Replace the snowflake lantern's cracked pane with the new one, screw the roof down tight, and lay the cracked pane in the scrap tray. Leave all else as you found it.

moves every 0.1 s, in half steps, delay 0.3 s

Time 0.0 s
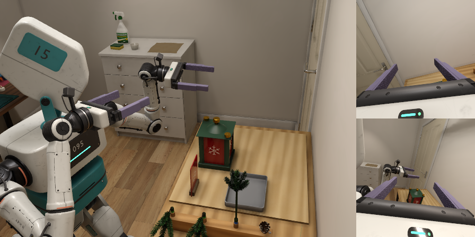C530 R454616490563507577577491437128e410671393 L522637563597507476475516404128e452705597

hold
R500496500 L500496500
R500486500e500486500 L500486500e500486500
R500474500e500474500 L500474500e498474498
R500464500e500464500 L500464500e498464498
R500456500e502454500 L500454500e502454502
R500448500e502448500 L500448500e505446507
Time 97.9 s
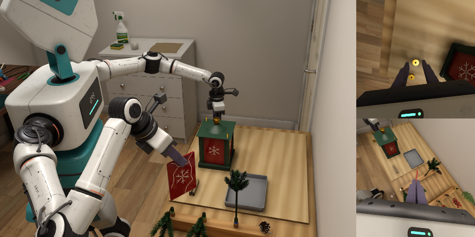C530 R491648444545584531558499418002e429635371 L530721593499600500510500401044e459632607

hold
hold
L500498498500500500460
L500498500500500500460
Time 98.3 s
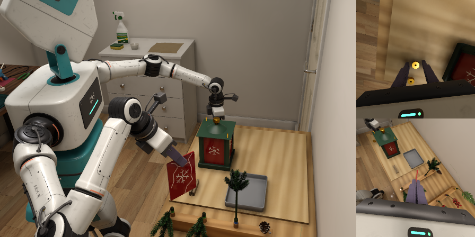C530 R491648444545584531558499418002e429635371 L530726593500600500510500401044e459636606

L500500500500500500460
hold
L500500500500500500476
hold
hold
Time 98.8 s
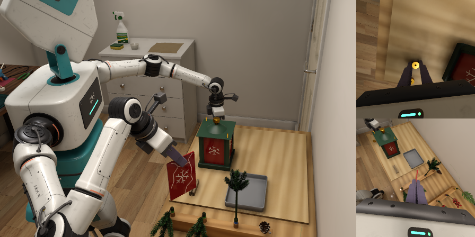C530 R491648444545584531558499418002e429635371 L530726593500600500510500401022e459635606

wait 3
L500476500500498500500
L500448500500494500500
L501416496500482500500
L501392492500466500500e494448515
L500380488500452502500e499442508
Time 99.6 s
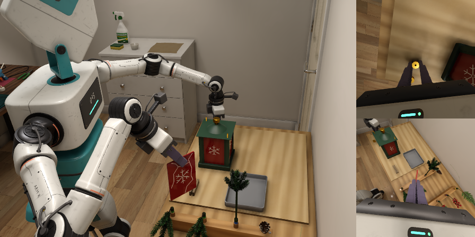C530 R491648444545584531558499418002e429635371 L530722593500600500511500401022e459635607

L500378484500442502500
L501378480500438502500
L501382476500438500500
L501400462500438500500
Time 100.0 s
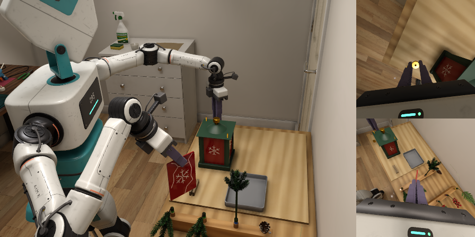C530 R491648444545584531558499418002e429635371 L530698591500600500540500408022e457624610

L502422444500438502500
L505446422500438502500
L508468402500438500500
L508486386500436500500
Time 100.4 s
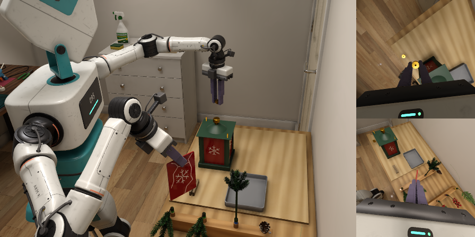C530 R491648444545584531558499418002e429635371 L530674583500600500578500437022e458614608

L507496378500436500500
L506502374500438500500
L508504376498438500500
L507518392498436498500
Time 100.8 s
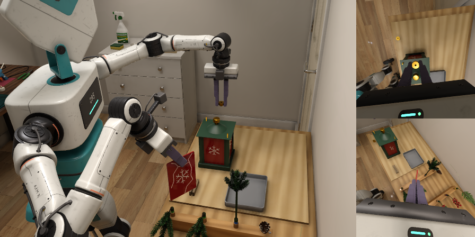C530 R491648444545584531558499418002e429635371 L532668560500600501598500481022e465610597

L504536414500440498500
L503550450500452500500
L503552480498466500500
L501532496498482500500
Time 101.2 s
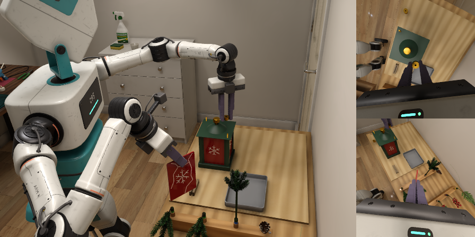C530 R491648444545584531558499418002e429635371 L534671535500600501596500528022e473610580

hold
hold
hold
L500500502
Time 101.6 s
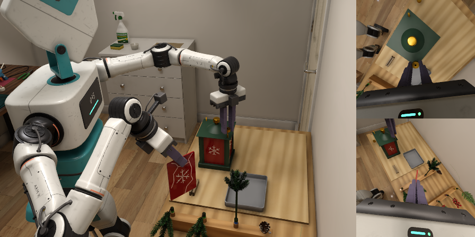C530 R491648444545584531558499418002e429635371 L534679530500600500587500548022e475614576

L500502502
L500506500
L500512498
L500514498
L500518500
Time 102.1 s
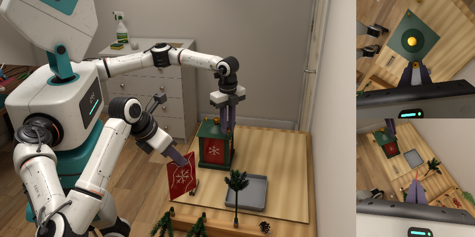C530 R491648444545584531558499418002e429635371 L534679530500600500588500548022e475614576

L500522500
L500518500500526500500
L500508500500574500500
L498502500500606500500e500496502
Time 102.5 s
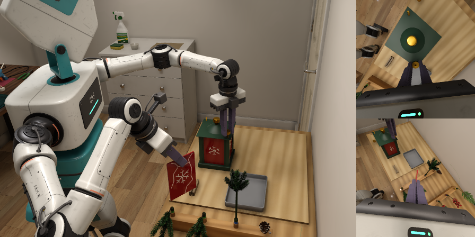C530 R491648444545584531558499418002e429635371 L534683530500600500588500548022e475616576

L498502500500614500500
L498502500500614500500
L498502500500614500500
L498502500500616500500
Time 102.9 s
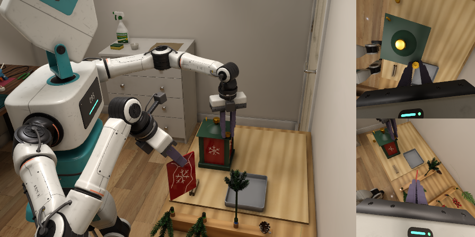C530 R491648444545584531558499418002e429635371 L534685530500600500600500502022e475616576

L498502500500616500500
L498502500500614500500
L498502500500614500500
L498502500500616502500
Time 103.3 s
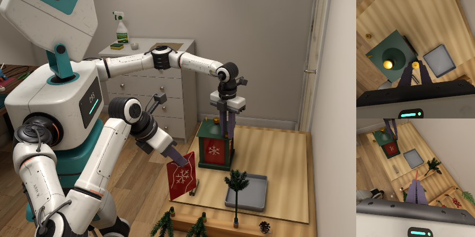C530 R491648444545584531558499418002e429635371 L534685530501600500565500424022e475617577

L498502500500616502500
L498502500500616500500
L498502500500616500500
L500502500500616500500
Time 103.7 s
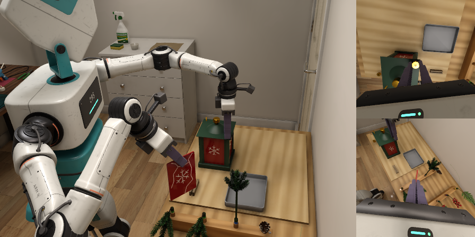C530 R491648444545584531558499418002e429635371 L534685530500600500482500402022e475618577

L500502500500616500500
L500502500500614500500
L500502500500614500500
L500502500500616500500
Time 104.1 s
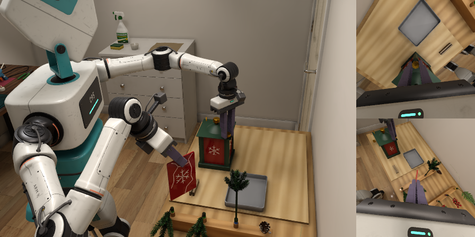C530 R491648444545584531558499418002e429635371 L534685531500600500412500452022e475618577

L500502500502616500500
L500502500502614500500
L500502498500614500500
L498502498500616500500
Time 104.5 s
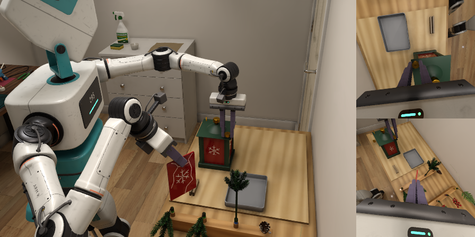C530 R491648444545584531558499418002e429635371 L534685531500600500407500538022e475619577

L498502498500616500500
L498502500500588500500
L498502500500542500500
hold
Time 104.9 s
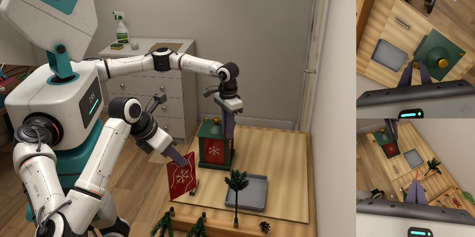C530 R491648444545584531558499418002e429635371 L535685531500600500470500595022e475619576

hold
L498502500500500500511
hold
hold
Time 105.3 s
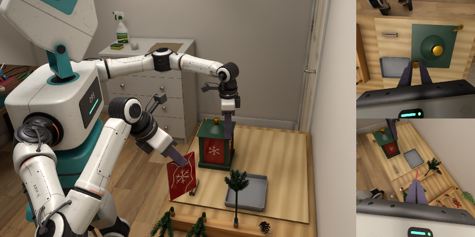C530 R491648444545584531558499418002e429635371 L535685530500600500511500599022e475619577

hold
L502500500500490500500
L500498500500450500500
L498498500500410500500
L500498502500392500500
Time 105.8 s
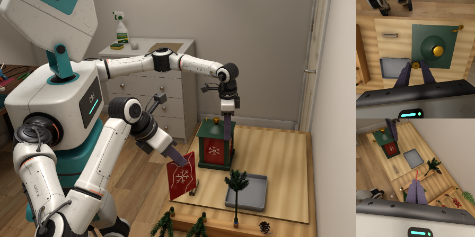C530 R491648444545584531558499418002e429635371 L534685530500600500511500599033e475619577

L500498502500390500500
L500500500500390500500e500490498
L500500500500388500500
L500498498500388500500
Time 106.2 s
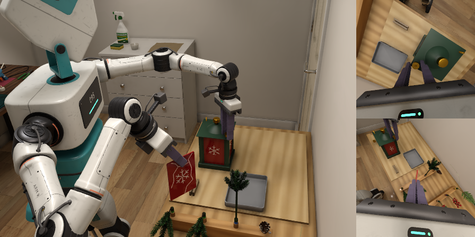C530 R491648444545584531558499418002e429635371 L534685530500600500455500589033e475619577

L500498500500388500500
L500500500500388500500
L500502500500390500500
L500502500500390500500
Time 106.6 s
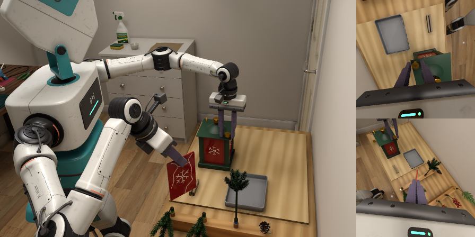C530 R491648444545584531558499418002e429635371 L534685530500600500403500524033e475618576

L500500500500388500500
L500500500500388498500
L500500500500390498500
L500500500500390500500
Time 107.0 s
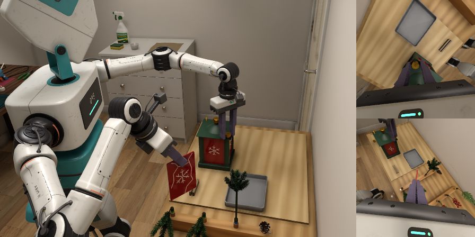C530 R491648444545584531558499418002e429635371 L534685530499600500418499443033e475618576

L500500500500388500500
L500500500500388500500
L500500500500390500500
L500500500500390500500
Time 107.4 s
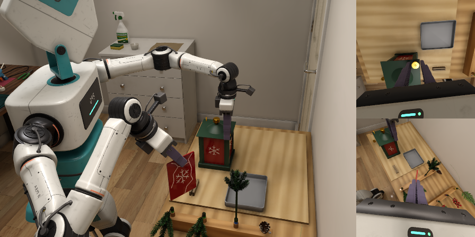C530 R491648444545584531558499418002e429635371 L534685530500600500489500401033e475617577

L500500500500388500500
L500500500500388500500
L500500500500396500467
L500500500500436500500
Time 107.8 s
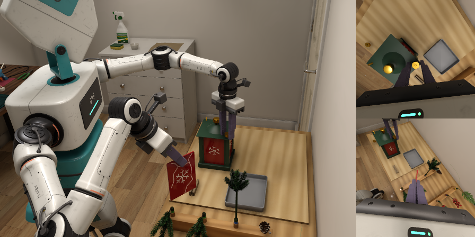C530 R491648444545584531558499418002e429635371 L534685530500600500568500427033e475617577

hold
hold
hold
hold
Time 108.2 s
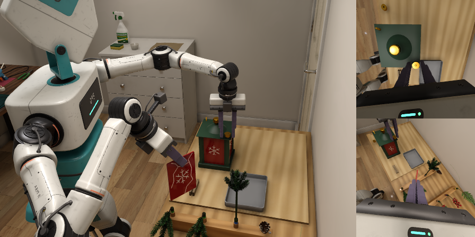C530 R491648444545584531558499418002e429635371 L534685530500600500599500489028e475617577

L498500500500508500500
L498500500500548500500
L498500500500594500500
L498500500500612500500
L500500500500616500500
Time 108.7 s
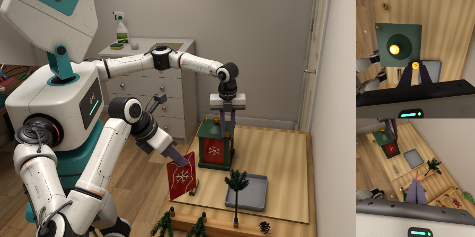C530 R491648444545584531558499418002e429635371 L534685530500600500599500487022e475617577

L500500500500616500500
L500500500500614500500
L500500500500616500500
L500500500500616500500
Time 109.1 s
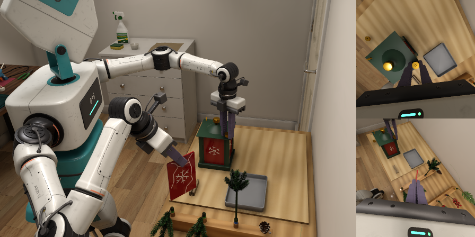C530 R491648444545584531558499418002e429635371 L534685530500600500561500421022e475618577

L500500500500614500500
L500500500500614500500e500492498
L498500500500616500500
L498500500500616500500
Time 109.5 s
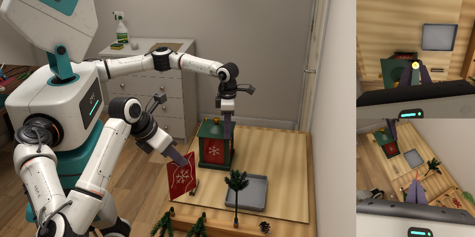C530 R491648444545584531558499418002e429635371 L534685530500600500477500403022e475618577

L498500500500616500500
L498500500500614500500
L498500500500614500500
L498500500500616500500
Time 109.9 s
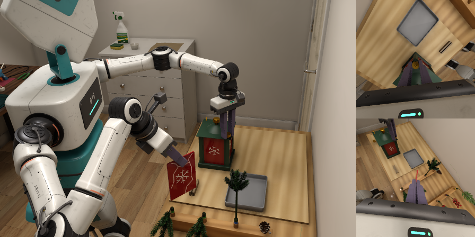C530 R491648444545584531558499418002e429635371 L534685531500600500410500456022e475618577

L498500500500616500500
L498500500500616500500
L498500500500614500500
L498500500500614500500
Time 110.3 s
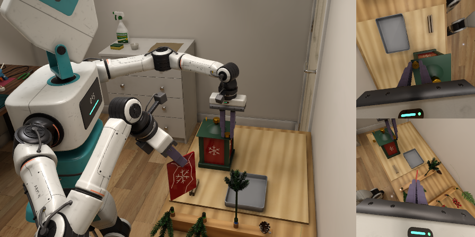C530 R491648444545584531558499418002e429635371 L534685531500600500409500542022e475618577

L498500500500616500500
L498500500500608500511
L498500500500566500500
L498500500500522500500
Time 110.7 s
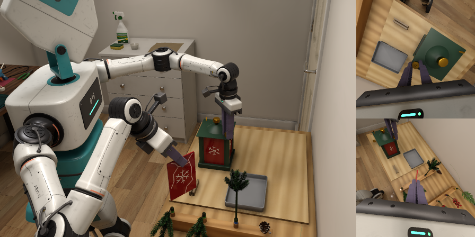C530 R491648444545584531558499418002e429635371 L534685530500600500475500597022e475619576

hold
hold
hold
hold
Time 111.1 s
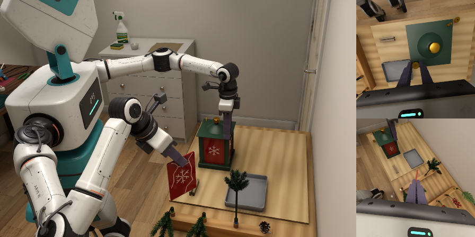C530 R491648444545584531558499418002e429635371 L534685530500600500527500596034e475619576

hold
L500500500500452500500
L500500500500404500500
L500500500500390500500
L500500500500390500500
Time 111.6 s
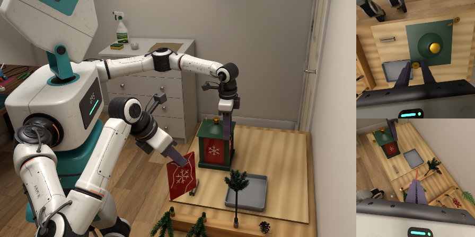C530 R491648444545584531558499418002e429635371 L534685530500600500521500598033e475619577

L500500500500388500500
L500500500500388500500
L500500500500390500500
L500500500500390500500e500494500
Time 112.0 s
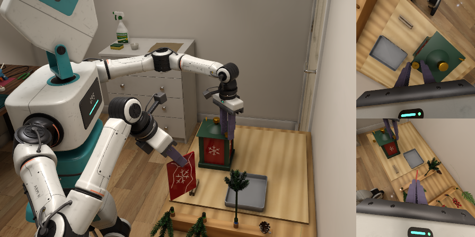C530 R491648444545584531558499418002e429635371 L534685530500600500441500581033e475619576

L500500500500388500500
L500498500500388498500
L500500500500390498500
L500500500500390500500
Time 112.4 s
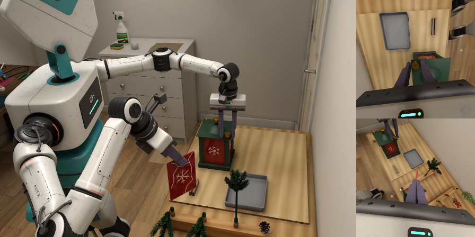C530 R491648444545584531558499418002e429635371 L534685530499600500400499509033e475619576

L500500500500388500500
L500500500500388500500
L500500500500388500500
L500500500500388500500
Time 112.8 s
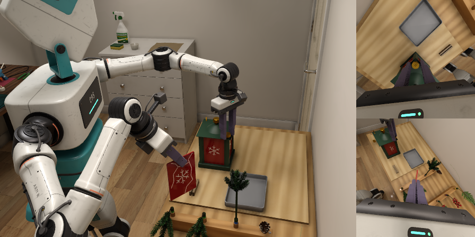C530 R491648444545584531558499418002e429635371 L534685530500600500428500430033e475618576

L500500500500390498500
L500500500500390498500e500490502
L500500502500388500500
L500498500500388500500
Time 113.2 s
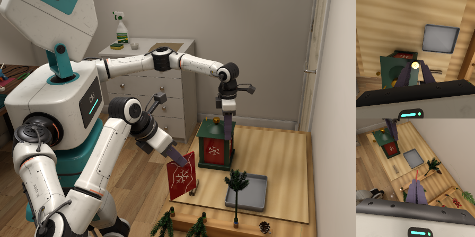C530 R491648444545584531558499418002e429635371 L534685530500600500506500400033e475618576

L500500500500390500500
L500500500500398500467
L500500500500436500500
L500500500500478500500
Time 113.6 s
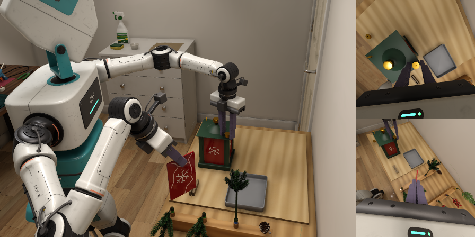C530 R491648444545584531558499418002e429635371 L534685530500600500579500439033e475617577

hold
hold
hold
L498500500500508500500
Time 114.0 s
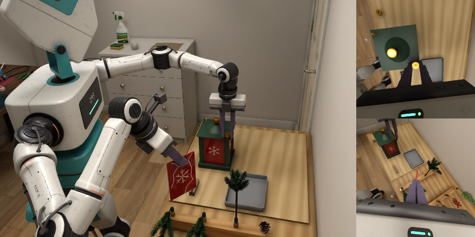C530 R491648444545584531558499418002e429635371 L534685530500600500597500474022e475617577

L498500500500550500500
L498500500500594500500
L498500500500612500500
L498500500500616500500
L498500500500616500500
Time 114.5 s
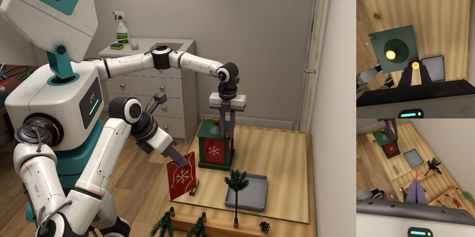C530 R491648444545584531558499418002e429635371 L534685530500600500591500459022e475617577

L498500500500616500500
L498500500500616500500
L498500500500616500500
L498500500500616500500
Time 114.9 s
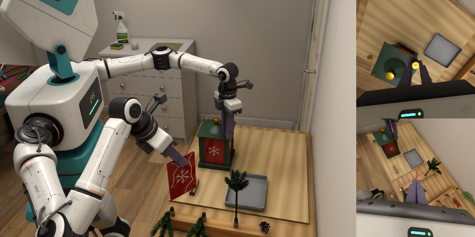C530 R491648444545584531558499418002e429635371 L534685530500600500527500404022e475618577

L498500500500616500500
L498500500500616500500
L498500500500616500500
L498500500500616500500
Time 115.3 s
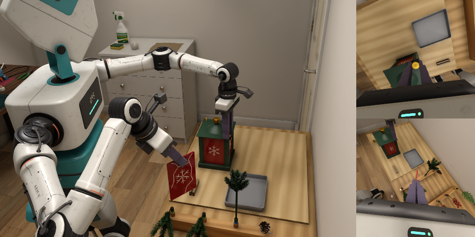C530 R491648444545584531558499418002e429635371 L534685530500600500443500418022e475618577

L498500500500616500500
L498500500500616500500
L498500500500616500500
L498500500500616500500
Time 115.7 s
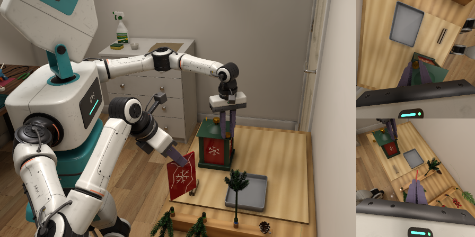C530 R491648444545584531558499418002e429635371 L534685530500600500400500492022e475619577

L498500500500616500500
L498500500500616500500
L498500500500616500500
L498500500500618500500
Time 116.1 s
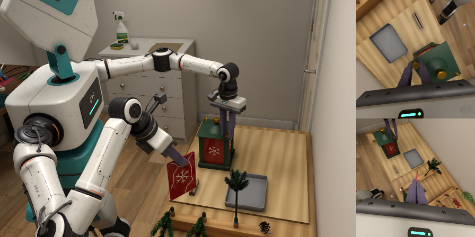C530 R491648444545584531558499418002e429635371 L534685530500600500431500572022e475619576

L498500500500610500511
L498500500500566500500
L498500500500522500500
hold
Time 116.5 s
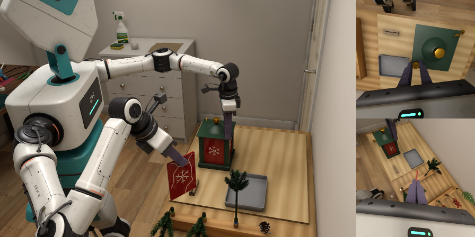C530 R491648444545584531558499418002e429635371 L534685530500600500513500599022e475619576

L502500500
hold
hold
hold
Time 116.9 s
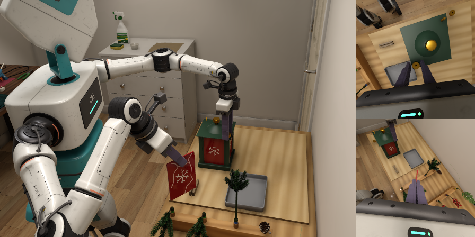C530 R491648444545584531558499418002e429635371 L534685530500600500542500591033e475620577

L500500500500454500500
L500500500500406500500e498490502
L500500500500390500500
L500498500500390500500
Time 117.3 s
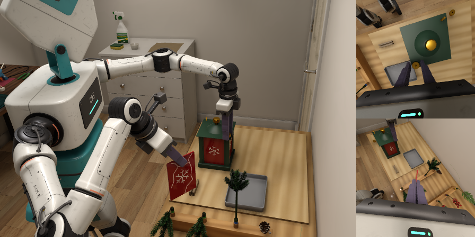C530 R491648444545584531558499418002e429635371 L534685530500600500537500593033e475620576

L500500500500390500500
L500500500500388498500
L500500500500388498500
L500500502500390500500
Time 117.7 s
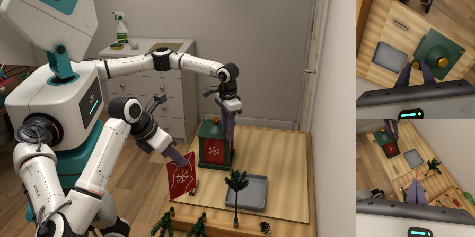C530 R491648444545584531558499418002e429635371 L534685530500600500456500590033e475618576

L500500500498390500500
L500500500500388500500
L500500500500388500500
L500500500500388500500
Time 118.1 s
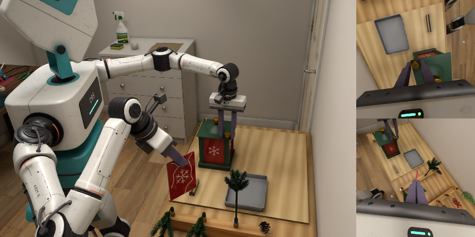C530 R491648444545584531558499418002e429635371 L534685530500600500403500525033e475618576

L500500500500390500500
L500500500500390500500
L500500500500388498500
L500500500500388498500
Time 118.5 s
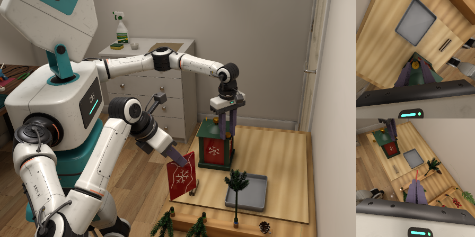C530 R491648444545584531558499418002e429635371 L534685531499600500418500443033e475618576

L500500500500390500500
L500500500500390500500
L500500500500388500500
L500498500500388500500
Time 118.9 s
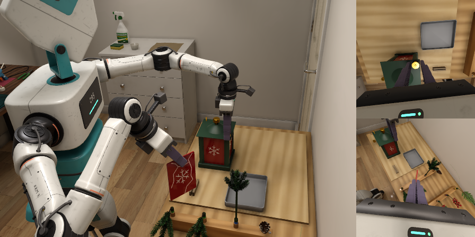C530 R491648444545584531558499418002e429635371 L534685530500600500489500401033e475618577

L500498500500390500500
L500500500500398500467e498490502
L500500500500436500500
L500500500500478500500
